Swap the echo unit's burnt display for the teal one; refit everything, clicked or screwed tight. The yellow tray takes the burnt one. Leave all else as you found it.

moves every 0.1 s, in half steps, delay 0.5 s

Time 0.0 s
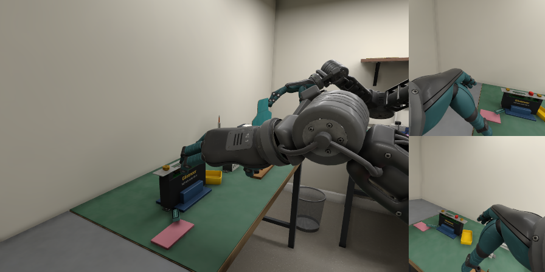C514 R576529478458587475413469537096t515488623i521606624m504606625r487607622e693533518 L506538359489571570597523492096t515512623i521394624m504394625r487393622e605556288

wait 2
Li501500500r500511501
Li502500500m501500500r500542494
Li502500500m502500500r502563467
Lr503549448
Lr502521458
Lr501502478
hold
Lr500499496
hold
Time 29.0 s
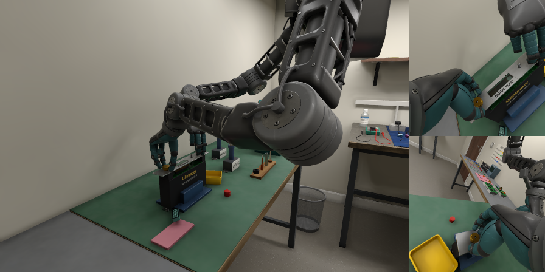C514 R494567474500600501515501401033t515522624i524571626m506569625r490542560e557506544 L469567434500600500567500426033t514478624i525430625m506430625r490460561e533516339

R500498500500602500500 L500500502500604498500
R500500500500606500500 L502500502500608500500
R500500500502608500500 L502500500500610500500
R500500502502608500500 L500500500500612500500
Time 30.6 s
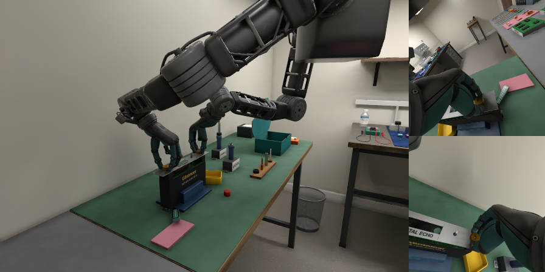C514 R493566474500600500434500575018t515528625i524561626m507561627r490540566e588531502 L468566434501600500403501524018t515470625i524437626m507438625r490460566e494497374

R500500498498392500500t501520494 L502500498500388500500t504483495i498510497r500500497
R500500498498392500500m499490496r500500497 L502500500500390500500t504480493i498511496m500506497r500500497
R500500500498394500500t502521493i498490496 L502500500502392500500r500499497
R500500500498396500500r500501497 L502500500502394500500r500499497
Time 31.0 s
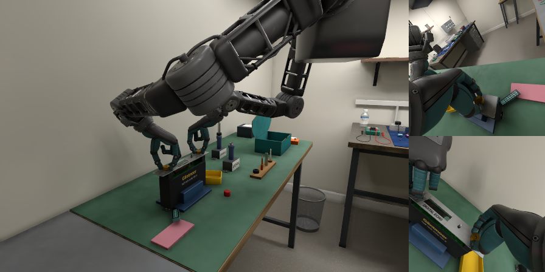C514 R493567474500600501406500533014t515530624i524560625m506560625r490540563e591530515 L468567434500600500404500473014t513468624i524438625m506440624r490460563e497500367

R500500500500400500500 L502500500502400502500e562514447
R500500500500402498500 L502500502500406502500
R500500500498400498500r500501499 L502500502500410502500t505481494r500499499e559528481
R498500500498398498500 L502500502500410502500
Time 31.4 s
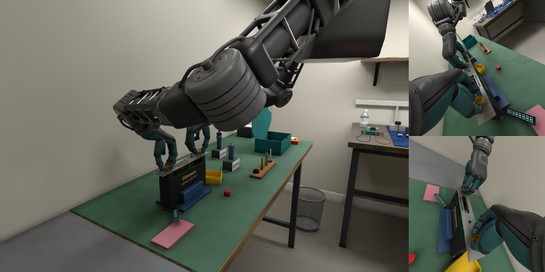C514 R494567474500600501410500456014t514530624i524559625m506560625r490541559e586521539 L468567434500600499454499411014t513468624i524438625m506440624r490460559e507503348

R500500498500398500500 L502500504500408502500
R500500498500394500500 L502500504500400500500
R500500498500398498500t500514496i499493498m500494498 L502500504500398502500t504487496i499507498m500504499
R500500498500414498500t500503499i500498499m500499499 L500500504500412502500t501497499i500501500m500501500
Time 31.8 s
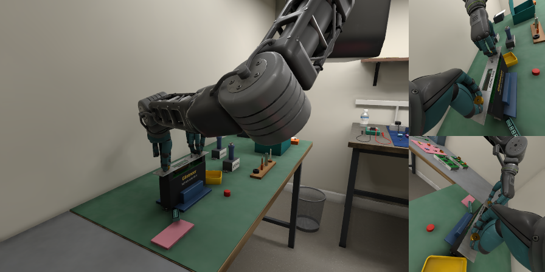C514 R494566474500600501462501408014t515530624i524559625m506560625r490542557e572508551 L468567434500600499524499403014t513468624i524438625m506440624r490459557e520506337

R500500498500438498500t500499500i500502500m500502500 L500498504500436502500t500501500i500498500m500498500
R498500498502468498500t500497500i500504500m500504500 L500500502498466502500t501503500i500496500m500496500
R498500498502490500500t499494500i500508500m500509500r500500501 Lt501505500i500493500m500493500r500500501
Rt499492500i500509500m500510500r500499505 Lt502507500i500493500m500492500r500501505
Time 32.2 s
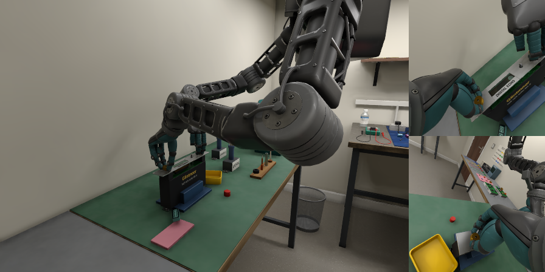C514 R494566474499600500535500406014t516530624i524560625m506559625r490542556e556504545 L468567434501600500581499441014t513469624i524439625m506440624r490458556e533516340

Rt499496500m500507500r500499505 L500500502t502505500m500494501r500501505
Rt500499500r500499506 Lt501502500r500501506
Rt500501500m501500500r500499505 Lr500501505
R500500500500516500500 L500500500500518498500
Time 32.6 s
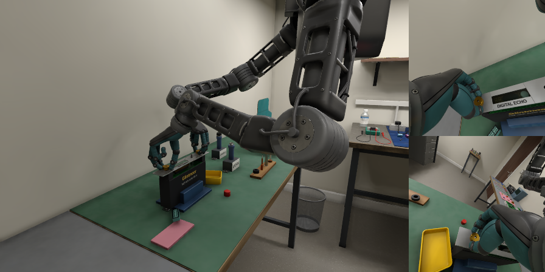C514 R493566474500600500567500425020t516527624i524563625m506563625r490542556e546501537 L468566434500600501597500476021t513472624i524435625m506437624r490458556e543525351

R500500500500540500500 L500500500500542498500
R500502500500570500500r500500501 L500500500500572500500r500500501
R502502500500592500500 L502500500500596500500
R502500502500604500500 L500500498500602500500
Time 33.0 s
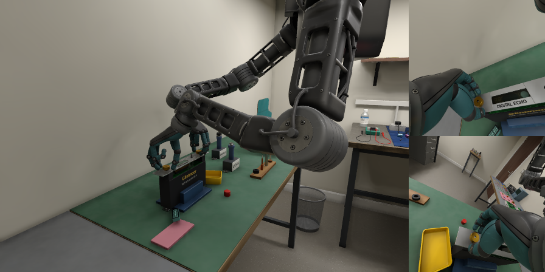C514 R493566474500600500567500425034t515522624i524571625m506571625r490541563e546501537 L468566434500600500597500476033t515478624i524430625m506429625r490459563e543525352

R500498500500606500500 L498500498502600498500
R500500500498604500500 L498500500502594498500
R500500498498600500500e579532506 L498498498502590498500e444468508
R500500500500598500500e579548482 L500500500502592498500
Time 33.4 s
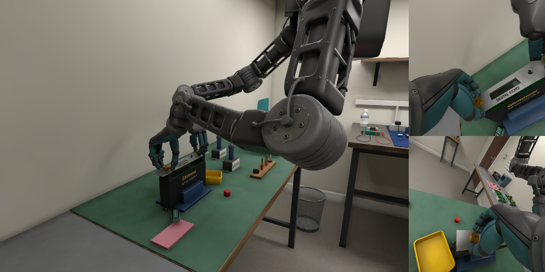C514 R493567474500600501535501406033t515522624i524571625m507571625r490540566e552503541 L469567434500600499581500441033t515478624i524430625m506429625r490460566e538520344

R500500500500600500500 L502500500500598498500
R498500500500602500500 L500498502500604500500
R500500502500606500500 L500500502502608500500
R500500502502608500500 L500500502500610498500
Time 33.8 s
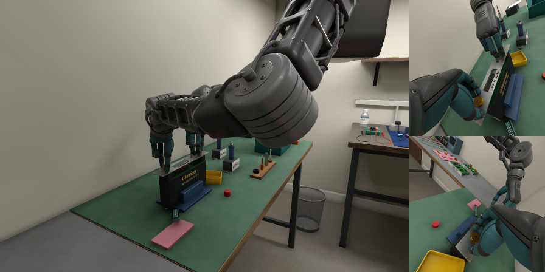C514 R493567474500600500461500408033t515522624i524571625m507571625r490540566e569507550 L468567434500600499523499403033t515478624i524430625m506429625r490460566e522507336

R500500500502608500500 L500500500500610500500
R500500500502608500500t500505500i500495500m500495500 L500498502500612500500t500496500i500504500m500505500
R502502500502610498500e495532380 L502500500498612500500
R504502500502598498500t500505500i500495500m500495500e471516410 L500500500498598500500t500496500i500504500m500505500
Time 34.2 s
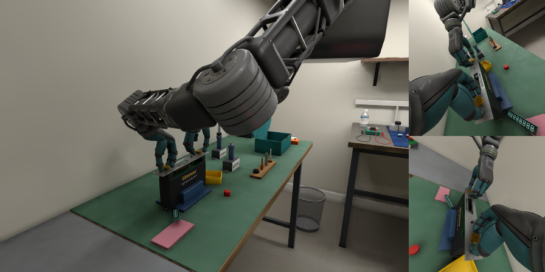C514 R493566474500600500410500457033t515522624i524571625m507571625r490540566e584517544 L468566434500600500452500412033t515478624i524430625m506429625r490460566e511504344

R502500498502576498500t500504500i500495500m500495500 L498500500498576500500t500497500i500504500m500505500
R502500498502550498500t500504500i500495500m500495500 L500500500498552500500t500497500i500504500m500505500
R500500496502526498500t500499500i500495500m500495500 L500502500498528500500t500497500i500504500m500505500
R500502498502496500500i500495500m500499500 L500502500500498502500t500496500i500504500m500505500
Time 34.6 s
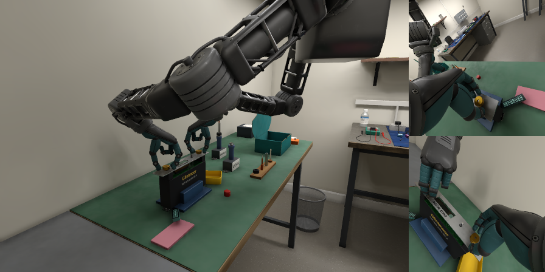C514 R493566474500600499406500534028t515525624i524568625m507568625r490540566e592529521 L469566434500600501403501474029t515475624i524432625m506432625r490460566e499502362

R500502500500466500500t501506499i499498499m500497499 L500500500500466502500t500496500i500499500m500500499
R502502498500436500500t501515496i499495498m499494497r500500497 L500502500500434500500t500498499i499502499m500503498
R500500500500412500500t502521494i498492497m499491496 L500502500500408500500t502489497i499505498m499507497r500500498
R500500500500398500500t501514496i499493498m500493497r500500497 L500500500500394500500t503482494i499510497m499511496r500500497e534518419
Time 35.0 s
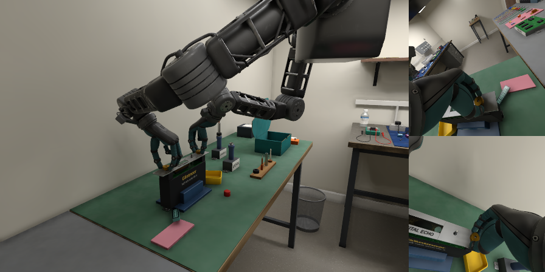C514 R494566474500600499433500574018t515529625i524562626m507562626r490540566e587531505 L468566434501600500403501524019t515472624i524437625m506438625r490460566e495498374

R498500500500394500500t500514495r500500497 L500500500500390500500t503480493i499510497r500500497
R498500498498392500500t500516495i498491497m500493497 L500500500500390500500t503480493r500500497
R500500498498392500500t500519494m499492497r500500497 L500500498502388502500m500509496r500500497
R500500498498394500500t500520493m499491496r500501497 L500500500502390502500r500500497
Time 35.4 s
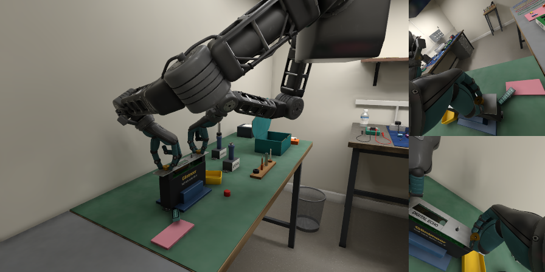C514 R494567474500600500413500550015t516530624i524561625m506561625r490540564e589531511 L468567434500600500400500492017t514470624i524437625m507439625r490460566e496500370

R500500498498396500500 L502500500502394500500r500499497
R500500500498400498500r500501497 L502500500500400500500
R500500500498402498500 L502500500500408502500r500499497
R500500498498402498500 L502500500500412502500
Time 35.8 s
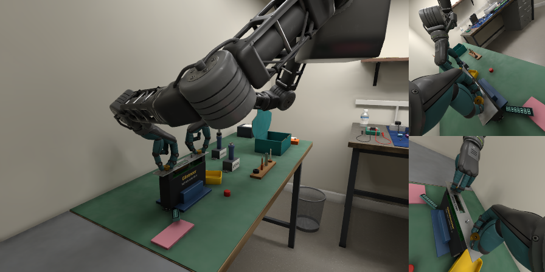C514 R494567474500600501403500475015t516530624i524560625m506560625r490540561e588524535 L468566434500600499437499423014t515469624i524439625m506440625r490460562e505504353

R500500498498400500500i499490497r500501499 L502500502502410500500
R500500498500396500500 L502500502500406500500r500499499
R500500498500394498500 L502500502500400502500
R500500498500398498500 L502500502500400502500
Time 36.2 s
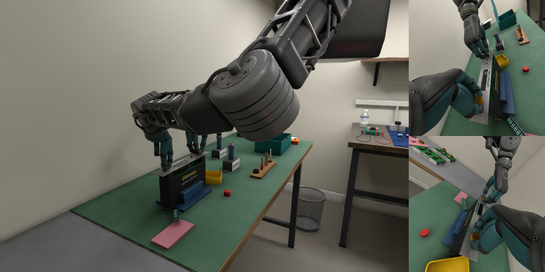C514 R494566474500600501446501416014t516531624i523560625m505560625r490542557e576511550 L468566434500600499508499400014t515469624i524439625m506440625r490459558e516505338

R500500498500418498500 L502500502500416502500
R500500496500442500500t499513496i499494498m500495498 L500500502498438502500t502487496i499506498m500506497
R500500496502466500500t500503499i500499499m500499499 L500500502498464500500t501497500i500501500m500502500
R500500498502492500500t500499500i500502500m500502500 L500500502498492500500t500501500i500498500m500499500
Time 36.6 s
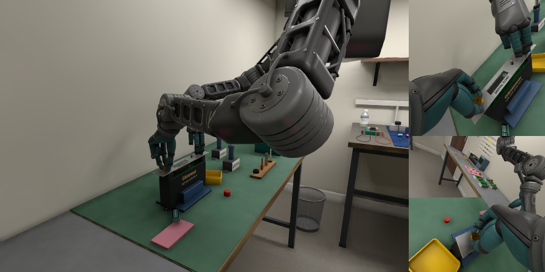C514 R494566474499600500516500401014t516531624i524560625m505560625r490543556e561505548 L468566434501600500568499426014t515469624i524439625m506440625r490458556e527511336

R500500498502524498500t500497500i500504500m500504500 L500500502498526500500t501503500i500496500m500497500
R500500498500554498500t499494500i500508500m500507500r500500501 L502502502498556500500t501506500i500493500m500491500r500501501
R500500498500580500500t499492500i499509500m500508500r500499505 L500500502500584500500t501507500i500492501m500489500r500501505
R500502500502598500500t499495500r500497506 L500500500500600500500t500504500m500493500r500502506
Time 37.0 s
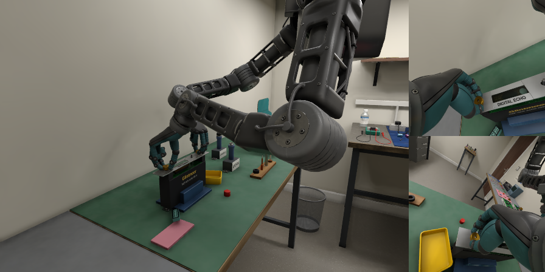C514 R494566474499600499564500423015t516530624i524560625m505560625r490543556e548502539 L468566434500600501596500473015t514470624i524440625m507440625r490457556e540522347

R500502502500604500500t500499500i500502500r500498507 L498500498500602500500m500498500r500502506
R500500500500602500500r500499505 L498500498500596498500i499499500r500501505
R502500500500600500500m501501500 L500500500502590498500
R500498500500598500500r500500502e580538496 L500500500502590498500r500500502e451476518
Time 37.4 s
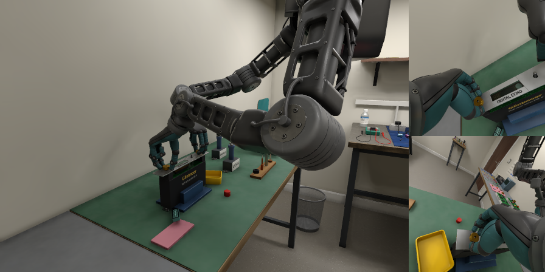C514 R493566474500600500543500410026t516525624i524567625m505566625r490543556e550503540 L469567434500600500586500449026t515475624i524434625m506433625r490458557e537520345

R500500500498600500500 L500500500500594498500
R502500500500602500500 L502500502500600500500r500500501
R498500502500604502500e565562433 L500500502500606500500
R500500500502606500500 L500500500500610498500
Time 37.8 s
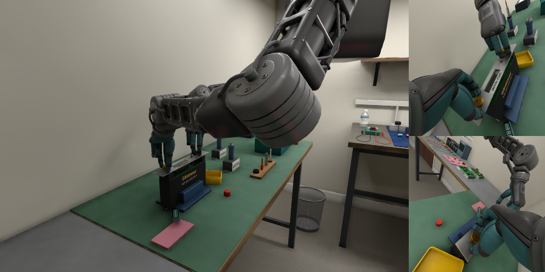C514 R493567474501600501471501404033t515522624i524571625m506570625r490540565e566506550 L468566434500600499532499405033t515478624i524429626m506429625r490460564e522506335

R502502500502608500500 L500498500500612498500
R500500500502610500500t500504500i499495500m500496500 L498498500500612500500t500496500i500505500m500505500
R500502502502610498500 L500500500500612500500
R502502500502606498500t500504500i500495500m500496500e478522397 L500500500498610500500t500496500i500506500m500505500
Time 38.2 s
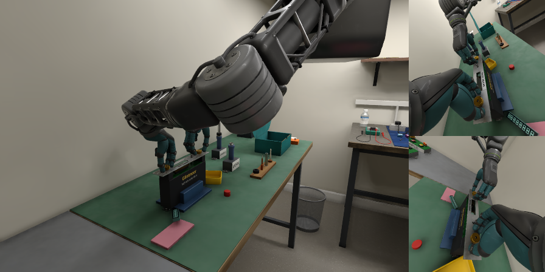C514 R493566474500600500415500448033t515522624i524571625m506571625r490540566e581515546 L468567434499600500463500407033t515478624i523429626m506429625r490460566e511503342

R502502498502590498500t500503500i500495500m500496500e464508425 L500500500498592500500t500496500i500506500m500505500
R500500500502570500500t500503500i500495500m500496500 L498500502498570502500t500496500i500506500m500505500
R502500496502540498500t499500500i500495500m500496500 L500502498498542502500t500496500i500501500m500505500
R502500498502514498500t500498500i500495500m500496500 Lt500496500m500505500
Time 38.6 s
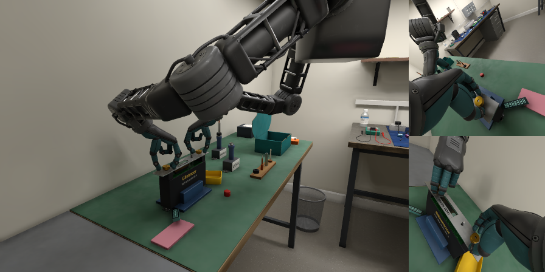C514 R493566474500600499403500523029t515525624i524568625m506569625r490540566e591528524 L468566434500600501407500463029t515476624i523432626m506432625r490460566e500501359

Rt500499500i500499499m500501500 Lt500497499i500505499m500502499
Rt501508498i499496498m500498499r500500499 Lt501490497i499510497m499505497r500500498
Rt501517496i498493497m499495498r500500497 Lt502483494i498513496m499509495r500500497
Rt502521494i498490497m499491497 Lt502480493i498512496m499510495r500500497
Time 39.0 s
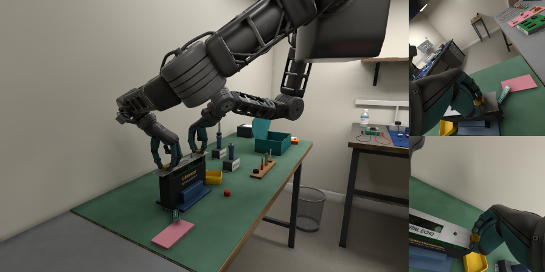C514 R493566474499600499433500574020t515528624i524562625m506564625r490540566e587531506 L469566434500600501403500523018t515471624i524437626m506438625r490460566e494497373

R500500500500498500500t501512497i499492498m500495498r500500497 L500500500500498500500i498512496m500510496r500500497
R500500500500480500500i499491498m500495498r500500497 L500500500500478500500r500500497
R500500500500454500500 L500500500500452500500r500500497
R500500500500426500500r500500497e515488589 L500500500500424500500i497512496r500499497
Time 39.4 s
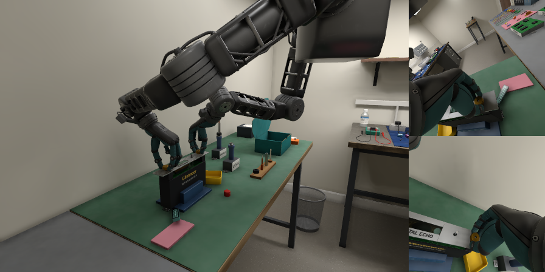C514 R493566474500600500434500576017t515530623i524561625m506562625r490540565e586531504 L468566434500600500403500526015t515469624i524439626m506439625r490460565e494497374

R498502500498404500500t501513496 L500500500500402500500
R500502500498394500500t502516495i498491496m500494497r500501497 L500500500500392500500r500499497e535518415
R500500500498392500500t502518494i498490496m500493497 L500500500500390500500
R500500500498392500500t502519493r500501498e471442613 L500500500500390500500
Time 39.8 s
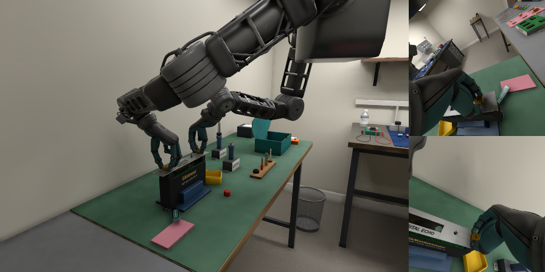C514 R493566474500600500427500568015t515531624i524560626m506561624r490540561e587531505 L468566434500600500401500515014t514469624i525439626m506440625r490460561e494497373

R500500500498394500500t502519494r500501499 L500500498502390500500t504480493r500499499
R500502498498398500500r500501499 L500500498502394502500
R500502498498400500500 L500500500500398502500
R500500498498402500500 L502500500500404500500e561518455
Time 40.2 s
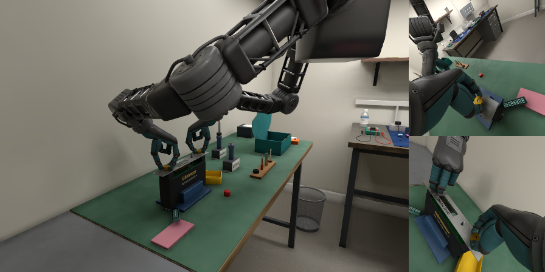C514 R494566474500600501400500506014t515530624i524560625m506561624r490541558e589527526 L468566434500600499415499447014t514469624i524439626m506440625r490459557e500501360

R500502498498404498500 L502500500502410500500
R500502500500402498500 L502502500502412500500
R500502498500398500500 L502502500500412500500e560540503
R500502498498396500500e424490456 L502502502498404500500
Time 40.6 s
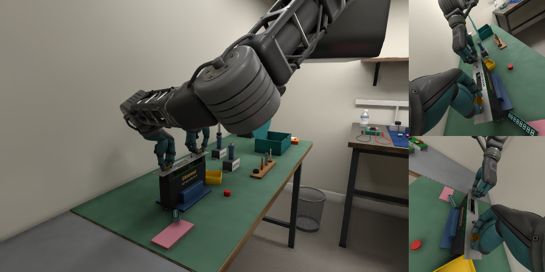C514 R494566474500600501424500435014t515531624i524559625m506560624r490542556e581514547 L468566434500600499478499402014t515469624i524440626m506441625r490458556e511503342

R500500498500394498500 L502502502498396500500
R500500498500404498500 L502500502500402502500
R500500498500424498500 L502500502500422502500
R500500498500450500500t500510497i499495498m500497499 L502500502498448500500t501489497i499506498m500504498
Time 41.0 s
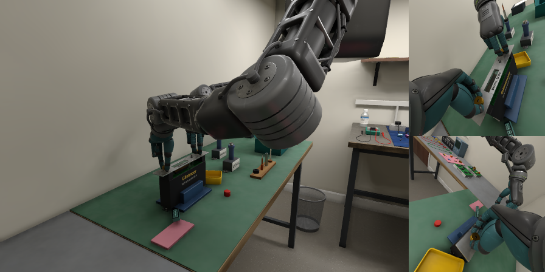C514 R494566474500600501484501401014t515531624i524560625m506560624r490542556e566505552 L468566434500600500543500410014t515469624i524440626m506441625r490458556e523507335

R500500496502474500500t499500500i500499500m500499500 L500500502498472498500t500501500i500501500m500501500
R500502498502502500500t500498500i500502500m500502500 L500502502498502500500t500502500i500498500m500498500
R500502498500532498500t500496500i500504500m500504500 L502502502498534500500t501504500i500496500m500496500
R500502500500562500500t499493500i500510500m500509500r500499502 L502502502498566500500t501507500i500489500m500490500r500501502
